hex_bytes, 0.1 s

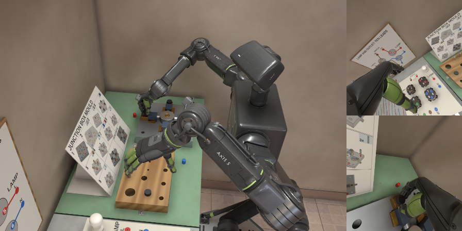R -110 1079 1350, 0 100 -1, -58 0 81, 20, tips 14 29 124, 24 65 125, 6 63 124, -9 40 62, -21 40 56. L -38 702 630, 0 100 0, 100 0 -9, 96, tips 15 12 123, 21 -106 124, 4 -106 125, -13 -107 122, -28 -104 102. Base. Camera 1173, 2 63 77, 100 -3 0

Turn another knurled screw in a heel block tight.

8037FB80180680AA97F478008008008008008008008008007FA7FE7ED8008008007FC7FF802800800800000800800800800800800800800800800800800800800800800800800
